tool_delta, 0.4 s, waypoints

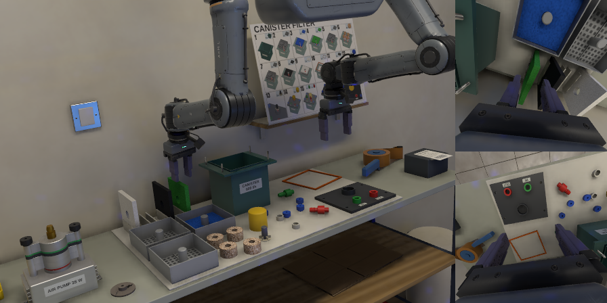R 330 413 1569, 0 100 0, -86 0 -52, 94. L -196 483 1482, -6 99 13, -75 4 -66, 42. Base. Camera 651, -3 27 96, 100 9 0

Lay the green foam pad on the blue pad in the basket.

R500500500 L463495501497516519500 B500500500
